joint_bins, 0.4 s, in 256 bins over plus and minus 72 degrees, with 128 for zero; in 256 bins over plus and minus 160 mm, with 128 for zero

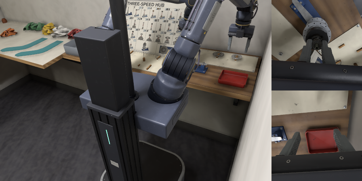R joints -5 27 -28 89 -7 60 -16, 474 -368 980, 0 0 -100, 0 -100 0, 72. L joints -31 51 24 77 -34 74 -70, 424 -122 1005, 1 0 -100, -72 69 0, 20. Torso joints 518. Base. Camera -661 -476 1501, 67 46 -58, 51 -86 -9

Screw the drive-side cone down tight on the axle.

128 128 128 128 128 128 128 167 137 132 144 127 116 134 51 1 128 128 128 128
